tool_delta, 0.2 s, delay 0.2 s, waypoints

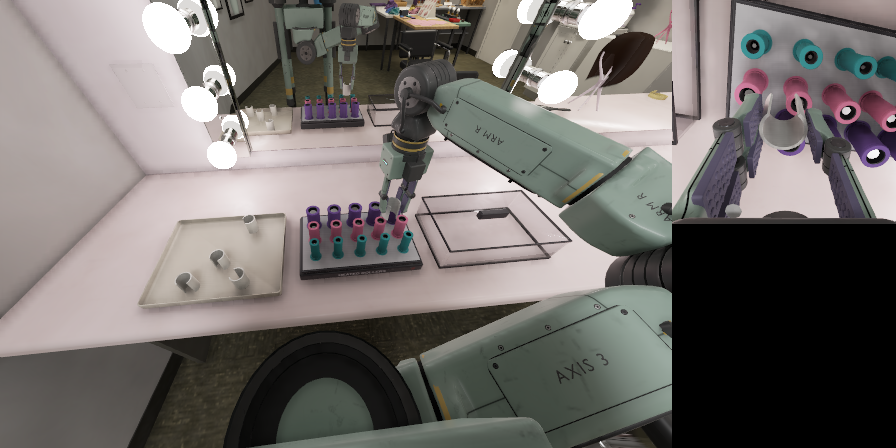R 135 368 389, -1 100 0, -96 -1 -28, 36. Base. Head -6 49. Camera 534, 0 75 66, 100 0 0

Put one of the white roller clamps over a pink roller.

R503460515501500521496 B500500500
